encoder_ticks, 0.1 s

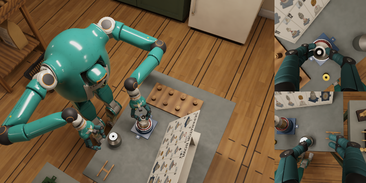R joints 54 88 -31 133 -102 75 -43, 432 -269 200, 47 13 -87, 26 -97 0, 46, tips 0 -32 145, 12 31 146, -12 31 147. L joints 85 37 -66 107 -121 84 -39, 490 -5 125, 40 -15 -90, -56 -82 -11, 25, tips 0 21 145, 12 -19 146, -12 -23 147. Torso joints 473. Base. Camera 950 -455 1397, -40 37 -84, 76 65 -7
2661,3048,1697,3565,883,2900,1561,46,0,-32,145,12,31,146,-12,31,147,3017,2474,1294,3269,677,3005,1599,25,0,21,145,12,-19,146,-12,-23,147,473,0,0,2048

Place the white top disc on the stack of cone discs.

2661,3048,1697,3565,883,2899,1561,46,0,-31,146,12,31,146,-12,31,147,3020,2468,1287,3267,669,3012,1602,11,0,17,144,12,-18,145,-12,-17,145,473,0,0,2048
